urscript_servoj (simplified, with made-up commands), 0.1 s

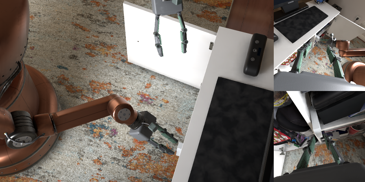R joints 42 -5 -30 65 -33 -52 56, 779 22 322, 71 0 -70, 1 -100 0, 37. L joints 39 54 0 120 81 -79 -20, 707 235 645, 33 -62 -71, -88 -47 0, 66. Torso joints 66. Camera 881 -548 1829, -17 44 -88, 95 32 -3
right: servoj([0.7332, -0.0876, -0.5255, 1.1359, -0.5696, -0.9108, 0.9838])
right: rq_move(186)
left: servoj([0.6864, 0.9501, 0.0054, 2.0965, 1.4154, -1.3737, -0.3458])
left: rq_move(133)
set_torso([0.066])

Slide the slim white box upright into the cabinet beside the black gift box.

right: servoj([0.7272, -0.0917, -0.5255, 1.1412, -0.5781, -0.9180, 0.9905])
right: rq_move(254)
